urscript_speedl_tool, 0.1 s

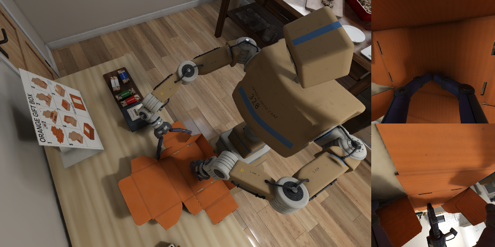R 5 892 338, 60 63 -49, 75 -22 62, 126, tips 0 -102 126, 0 101 129. L 93 903 219, -24 95 18, 48 28 -83, 1, tips 0 8 144, 0 -10 147. Base. Camera 1781, 5 88 47, 100 -6 0

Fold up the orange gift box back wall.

speedl(in_tool([-0.040, 0.033, 0.023, 0.03, -0.13, -0.24]), a=5) # right
rq_move(0) # right
set_thumb([0.000, 0.000, 0.000]) # right
set_index([0.000, 0.000, 0.000]) # right
speedl(in_tool([-0.001, 0.003, 0.000, 0.00, 0.00, 0.00]), a=5) # left
rq_move(196) # left
set_thumb([0.000, 0.000, 0.000]) # left
set_index([0.000, 0.000, 0.000]) # left
set_base([0.000, 0.000, 0.00])
